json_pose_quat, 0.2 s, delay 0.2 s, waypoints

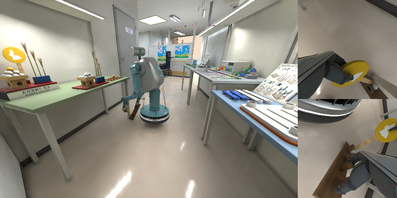R 378 -145 204, 35 -45 -82, 13 89 -43, 75, tips 15 2 125, 21 93 127, 4 90 127. L 407 180 270, 8 -68 -73, -16 -73 66, 4, tips 14 -37 124, 21 -55 125, 3 -57 125. Base. Camera -451 1457 1036, 33 -87 -37, -94 -34 -1
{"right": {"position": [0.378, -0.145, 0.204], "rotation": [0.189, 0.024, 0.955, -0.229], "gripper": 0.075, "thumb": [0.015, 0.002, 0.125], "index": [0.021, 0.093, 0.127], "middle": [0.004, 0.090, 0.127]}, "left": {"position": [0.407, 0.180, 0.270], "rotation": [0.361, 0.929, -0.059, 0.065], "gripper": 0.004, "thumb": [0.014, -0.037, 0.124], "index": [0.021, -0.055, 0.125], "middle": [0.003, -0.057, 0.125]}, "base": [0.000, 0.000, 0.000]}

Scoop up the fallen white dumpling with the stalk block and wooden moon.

{"right": {"position": [0.378, -0.144, 0.203], "rotation": [0.190, 0.025, 0.955, -0.226], "gripper": 0.060, "thumb": [0.016, 0.030, 0.124], "index": [0.019, 0.079, 0.127], "middle": [0.005, 0.074, 0.124]}, "left": {"position": [0.407, 0.180, 0.271], "rotation": [0.361, 0.928, -0.059, 0.065], "gripper": 0.000, "thumb": [0.016, -0.059, 0.115], "index": [0.020, -0.044, 0.120], "middle": [0.004, -0.050, 0.122]}, "base": [-0.001, 0.000, 0.000]}
